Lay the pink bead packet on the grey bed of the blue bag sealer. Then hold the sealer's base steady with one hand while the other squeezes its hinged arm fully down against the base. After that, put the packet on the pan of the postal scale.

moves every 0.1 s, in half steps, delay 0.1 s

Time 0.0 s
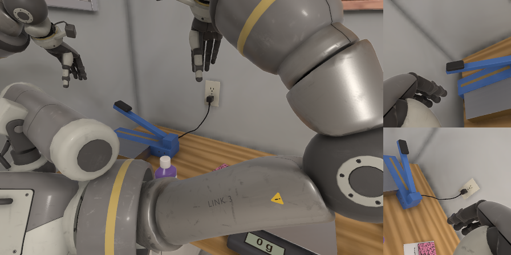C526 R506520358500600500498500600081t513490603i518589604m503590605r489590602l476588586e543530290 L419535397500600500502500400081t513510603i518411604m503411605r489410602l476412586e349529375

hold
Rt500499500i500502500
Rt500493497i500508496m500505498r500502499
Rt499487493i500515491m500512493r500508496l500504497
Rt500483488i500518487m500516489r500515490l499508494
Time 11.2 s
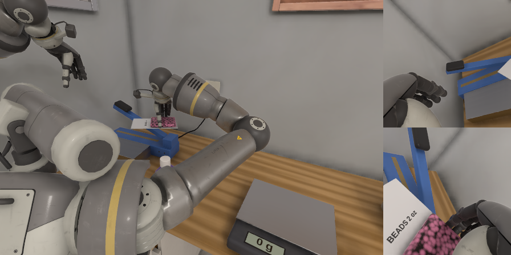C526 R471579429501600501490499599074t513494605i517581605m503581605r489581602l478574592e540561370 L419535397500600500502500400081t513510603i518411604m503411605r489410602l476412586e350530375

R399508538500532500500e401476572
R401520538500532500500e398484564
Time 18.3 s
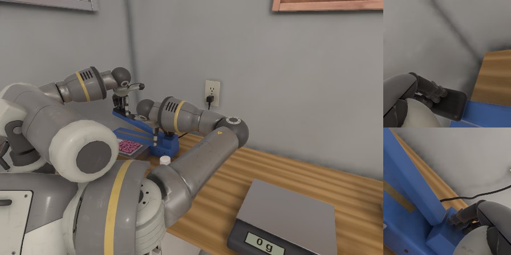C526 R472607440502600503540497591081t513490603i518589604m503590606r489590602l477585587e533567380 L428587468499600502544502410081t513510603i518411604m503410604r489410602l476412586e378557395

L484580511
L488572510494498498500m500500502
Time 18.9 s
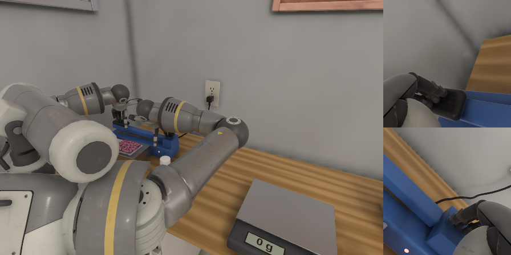C526 R472607440502600503540496592081t513490603i518589604m503591604r489590602l477585587e533567380 L424602469499600503544503410081t513510603i518411604m503410604r489410602l476412586e373565397

L498528504
Rm500496502 Lm501501502
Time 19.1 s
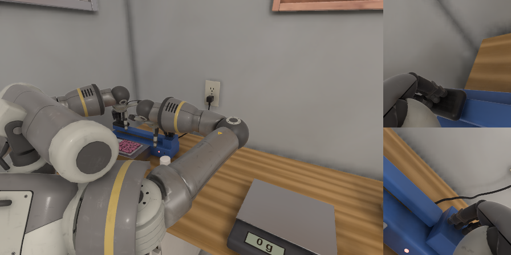C526 R472607440502600503540496592081t513490603i518589604m503591605r489590602l477585587e533567380 L424603469498600503544504410081t513510603i518411604m503410604r489410602l476412586e373566397

hold
Lm501501503
Rm500495502 L498528506
L498532506
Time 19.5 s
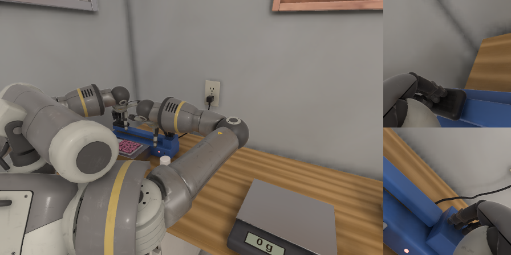C526 R472607440502600503540496592081t513490603i518589604m503591605r489590602l477586587e533567380 L424603469498600503544504410081t513510603i518411604m503410605r489410602l476412586e373566397

L498532504m501501502
L500532504
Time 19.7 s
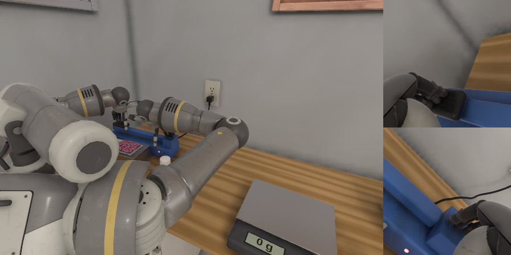C526 R472607440502600503540496592081t513490603i518589604m503591605r489590602l477586587e533567380 L424604469498600504544504410081t513510603i518411604m503410606r489410602l476412586e373566397

Rm500494503 Lm501501501
L498532506
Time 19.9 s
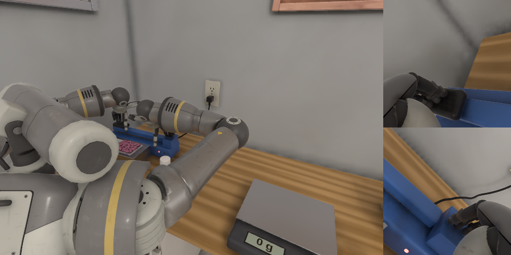C526 R472607440502600503540496592081t513490603i518589604m504591605r489590602l477586587e533567380 L424604469498600504544504411081t513510603i518411604m503410606r489410602l476412586e373567397

L498534506m502502501
hold
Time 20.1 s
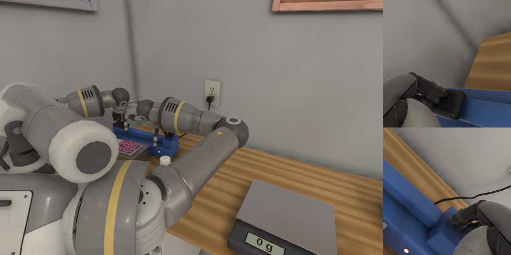C526 R472607440502600503540496592081t513490603i518589604m504591606r489590602l477586587e533567380 L424604469498600504544504411081t513510603i518411604m503410605r489410602l476412586e373567397

hold
Rm500493501 L500518504
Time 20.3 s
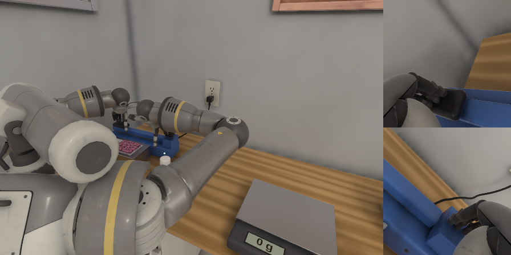C526 R472607440502600503540496592081t513490603i518589604m504591606r489590602l477586587e533567380 L424604469498600504545505411081t513510603i518411604m503410605r489410602l476412586e373567397

L500500504
L504476502
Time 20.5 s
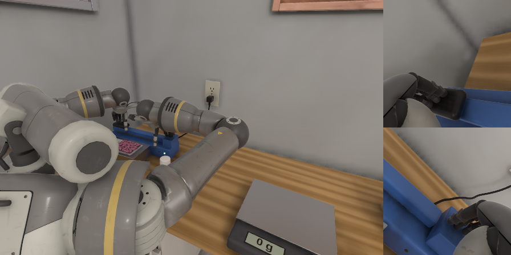C526 R472607440502600503540496592081t513490603i518589604m504591606r489590602l477586587e533567380 L424604469498600504545504411081t513510603i518411604m503410605r489410602l476412586e373567397

L508460500m501502502
Rm500493502 L512456498
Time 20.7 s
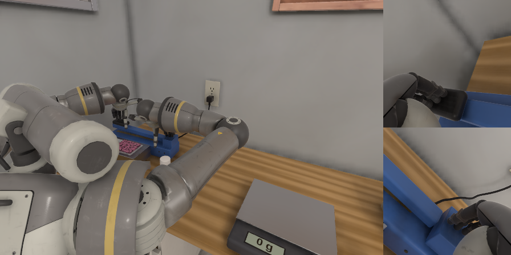C526 R472607441502600503540496591081t513490603i518589604m504590605r489590602l477586587e533567380 L424599469498600504545504411081t513510603i518411604m504411605r489410602l476412586e374564397

L516454497e520468495
L518456495m500501501e522468493
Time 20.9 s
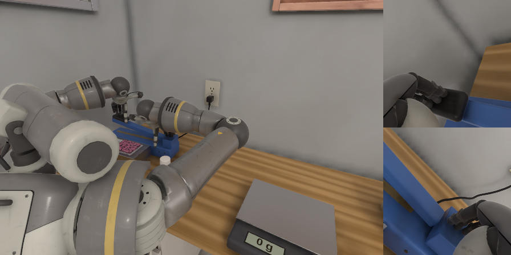C526 R472607441502600503540496591081t513490603i518589604m504590605r489590602l477586587e533567380 L426592468498600503544503410081t513510603i518411604m504411606r489410602l476412586e375561396

L520456495m500501501
L518470495m500500501
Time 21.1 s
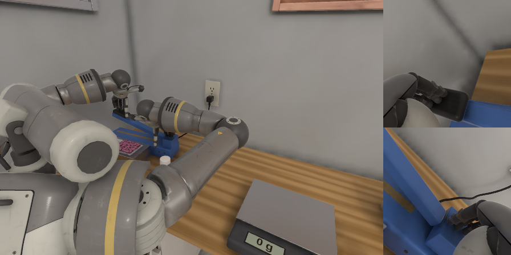C526 R472607441502600503540496591081t513490603i518589604m503590605r489590602l477586587e533567380 L428586467499600503544503410081t513510603i518411604m504411606r489410602l476412586e378557395

L514484499
L508494500m499500500
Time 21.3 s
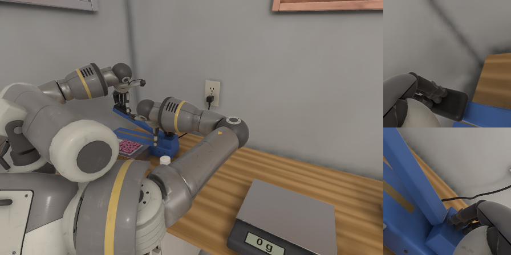C526 R472607441502600503540496591081t513490603i518589604m504590605r489590602l477586587e533567379 L430580466499600502544502410081t513510603i518411604m504411606r489410602l476412586e381554395

L506496500m499500500
L506498502
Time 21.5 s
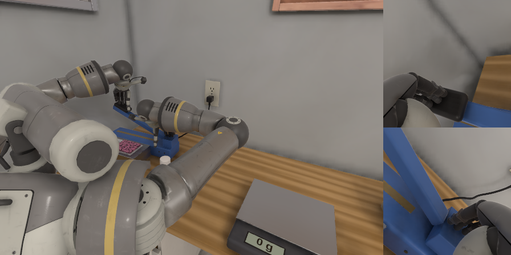C526 R472607441502600503540496591081t513490603i518589604m503590605r489590602l477586587e533567379 L431578466499600502544502410081t513510603i518411604m504411606r489410602l476412586e382553395

R500516500 L506494502m499500500
R500504500 L504482500
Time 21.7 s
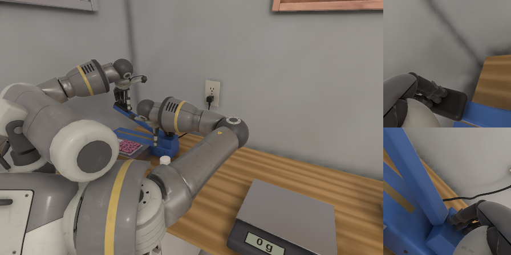C526 R472607441502600503540496591081t513490603i518589604m503589605r489590602l477586587e533567379 L431578466499600501544501410081t513510603i518411604m504411606r489410602l476412586e383553394

R498484498 L502472500m500500499
R492452496m500495501 L494456498
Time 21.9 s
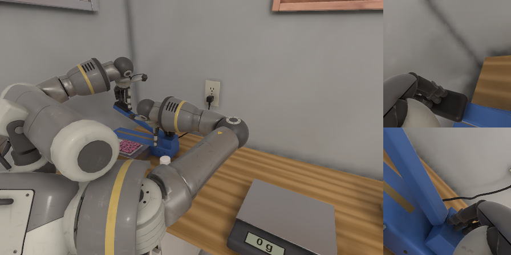C526 R473606441502600502540497591081t513490603i518589604m504588606r489590602l477586587e533567379 L432575466500600500544500410081t513510603i518411604m503411606r489410602l476412586e384552394

R486426489m500502499e488460502 L482440493
R469420477m500505499e480454505 L462432489e479462485
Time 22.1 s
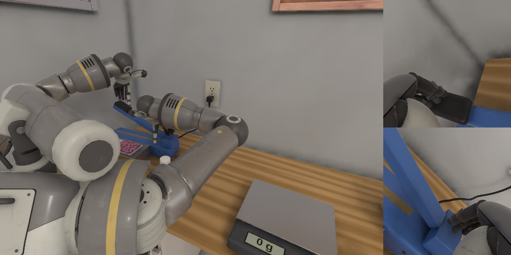C526 R472602440501600501540499592081t513490603i518589604m504584607r489590602l477586587e532565380 L431571466500600500544500410081t513510603i518411604m503411605r489410602l476412586e385550393

R453432466m500505499e470460513 L444434486e463462485
R434460458m500503499e461470521 L437438484
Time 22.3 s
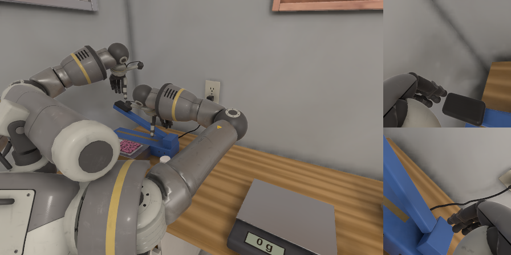C526 R469592438501600501540499592081t513490603i518589604m504586606r489590602l477586587e530559380 L428563464500600500544500410081t513510603i518411604m503411605r489410602l476412586e383545392

R420484455500498500500e449478528 L441446482
R409498475e433484538 L452462486
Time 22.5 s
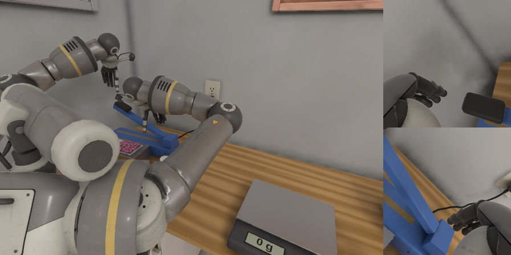C526 R462587433501600501540499592081t513490603i518589604m504589606r489590602l477586587e526556382 L421555462500600500544500410081t513510603i518411604m503411605r489410602l476412586e378541390

R406504503e420488541 L468476493
R413510535e414496541 L486492499
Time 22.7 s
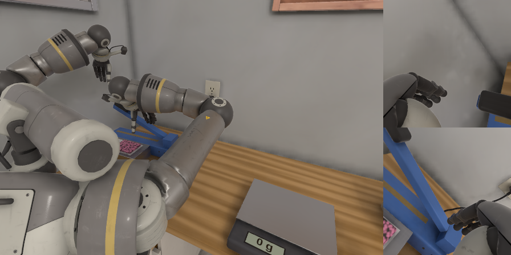C526 R452586430501600501539499592081t513490603i518589604m504589605r489590602l477586587e519554386 L415550460500600500544500410081t513510603i518411604m503411605r489410602l476412586e374539388

R422518555e419504535
R438544554500498500500e435520530
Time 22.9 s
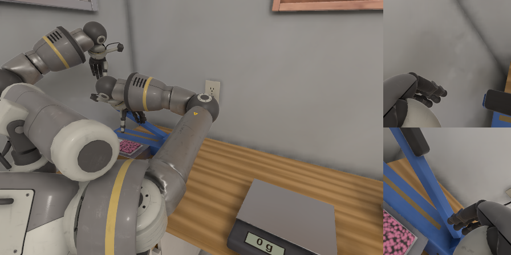C526 R442586433501600501540499592081t513490603i518589604m504589605r489590602l477586587e509553390 L413548460500600500544500410081t513510603i518411604m503411605r489410602l476412586e372538388

R454570542e453534524
R473584527e475542517
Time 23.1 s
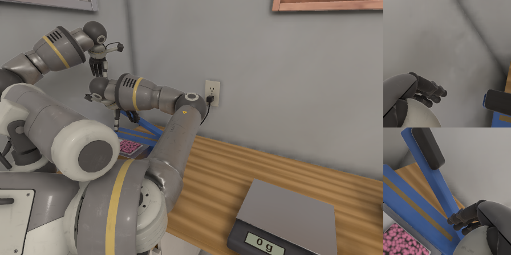C526 R435590439501600500539499592081t513490603i518589604m504589605r489590602l477586587e502554393 L413548460500600500544500410081t513510603i518411604m503411605r489410602l476412586e373538388

R485582515e488542512 L500502502
R494564506e496534508
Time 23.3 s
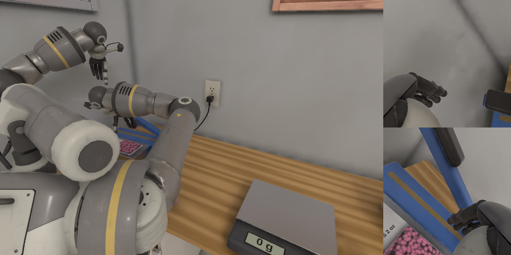C526 R432599442501600500539499592081t513490603i518589604m504589605r489590602l477586587e498559396 L413549460500600500544500410081t513510603i518411604m503411605r489410602l476412586e373538388

R498544502
R502524502
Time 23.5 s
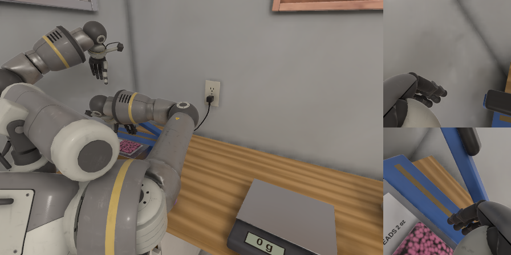C526 R431606443501600501539499592081t513490603i518589604m504589605r489590602l477586587e497563396 L413548460500600500544500410081t513510603i518411604m503411605r489410602l476412586e373538388

R502508500
hold
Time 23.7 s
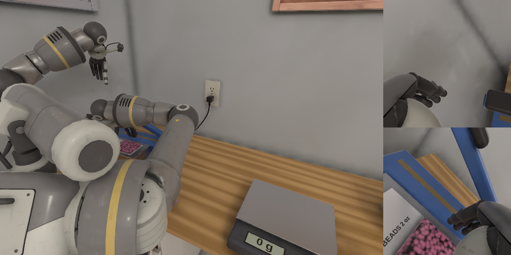C526 R431609443501600501539499592081t513490603i518589604m504589605r489590602l477586587e498564397 L413549460500600500544500410081t513510603i518411604m503411605r489410602l476412586e373538388

hold
hold
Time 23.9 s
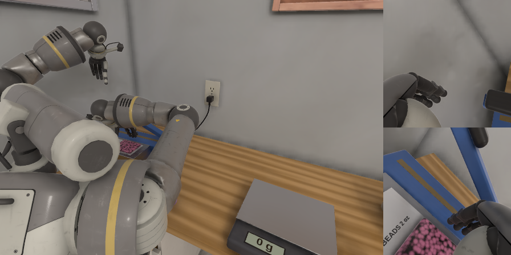C526 R431609443501600501539499592081t513490603i518589604m504589605r489590602l477586587e498564397 L413548460500600500544500410081t513510603i518411604m503411605r489410602l476412586e373538388

hold
R500502500 L500502500
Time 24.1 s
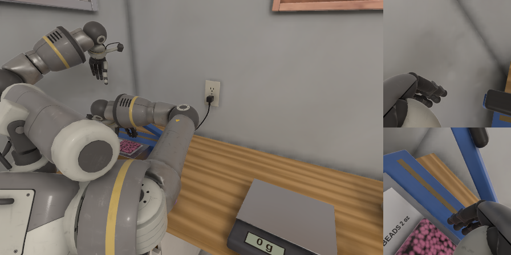C526 R431609443501600501539499592081t513490603i518589604m504589605r489590602l477586587e498564397 L413548460500600500544500410081t513510603i518411604m503411605r489410602l476412586e373538388

L500504500
hold
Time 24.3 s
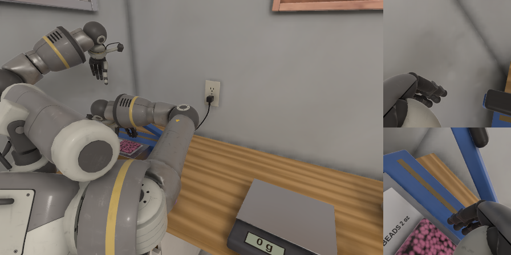C526 R431609443501600501539499592081t513490603i518589604m504589605r489590602l477586587e498564397 L413548460500600500544500410081t513510603i518411604m503411605r489410602l476412586e373538388

hold
hold
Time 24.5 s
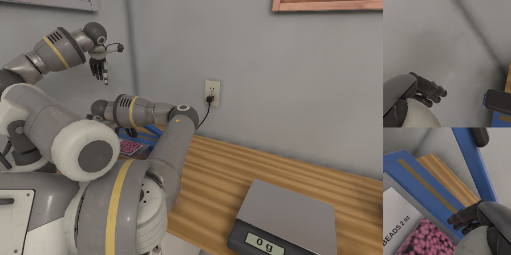C526 R431610443501600501539499592081t513490603i518589604m504589605r489590602l477586587e498564397 L413549460500600500544500410081t513510603i518411604m503411605r489410602l476412586e372539388

R500512500t500498499i500502499m500502499r500502499l499503498
R500522500500502500500t500495497i500505497m500505497r500505497l499507495
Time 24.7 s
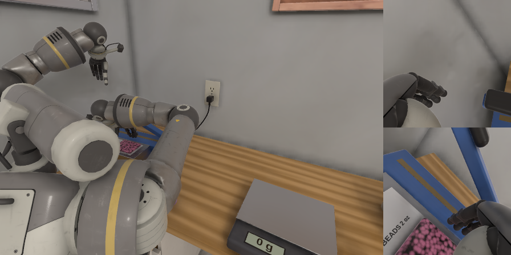C526 R431610443501600501539499592081t513490603i518589604m504589605r489590602l477586587e498564397 L413549460500600500544500410081t513510603i518411604m503411605r489410602l476412586e372539388

R500528498i500505497 L500502500
R500528498i500505497
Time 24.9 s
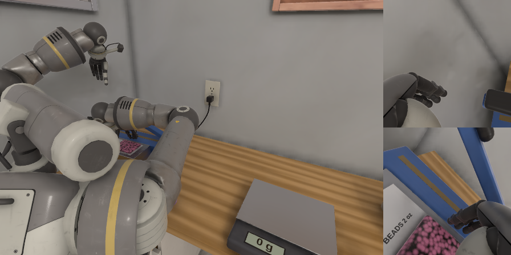C526 R431612443501600501540499592081t513487602i517590604m504593603r489593600l477589585e498566397 L413549460500600500544500410081t513510603i518411604m503411605r489410602l476412586e372539388

R500522500t501498500
R500516500t501499500
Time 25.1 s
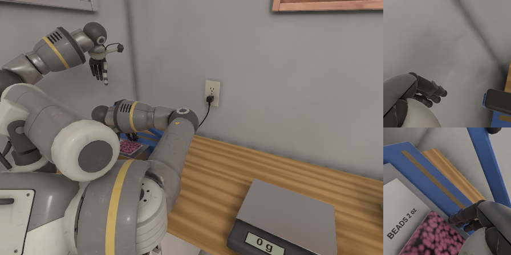C526 R431615443501600501540499592081t513485601i517591604m504594602r489595599l477591584e498567397 L413549460500600500544500410081t513510603i518411604m503411605r489410602l476412586e372539388

R500510500i501506497
Rt499500499i501506496
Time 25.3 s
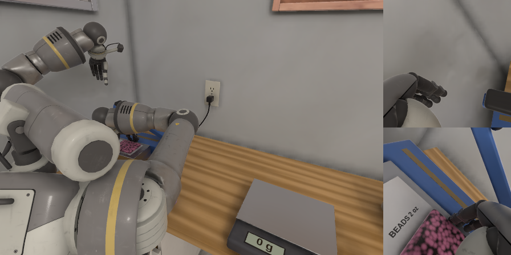C526 R431617443501600501540499592081t514484601i517592603m504594602r489595599l477591584e498568397 L413549460500600500544500410081t513510603i518411604m503411605r489410602l476412586e372539388

Ri501506496
Ri500505496
